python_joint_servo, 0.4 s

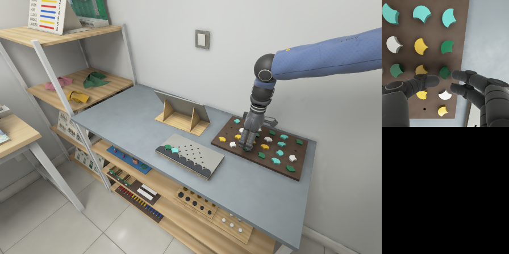R joints 113 31 -124 102 -64 17 5, 769 -173 53, -4 2 -100, -90 43 5, 22, tips 0 -23 159, 15 21 161, -15 21 160. Torso joints 601. Camera 142 6 629, 78 10 -62, 13 -99 0
arm.servo_j([1.970, 0.534, -2.171, 1.784, -1.122, 0.294, 0.082])
arm.gripper.move(0.022)
arm.move_thumb(0.000, -0.023, 0.159)
arm.move_index(0.015, 0.021, 0.161)
arm.move_middle(-0.015, 0.021, 0.160)
torso.move(0.601)

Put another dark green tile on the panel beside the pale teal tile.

arm.servo_j([1.940, 0.539, -2.174, 1.774, -1.103, 0.275, 0.071])
